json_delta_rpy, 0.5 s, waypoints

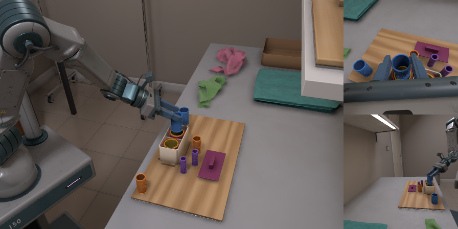R 322 472 154, 59 60 -54, 71 -70 0, 39. Camera 877 -156 761, -55 60 -59, 76 65 -4

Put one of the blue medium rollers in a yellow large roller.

{"arm": {"position": {"x": -0.5, "y": 1.1, "z": -20.7}, "grip": 0.30}}
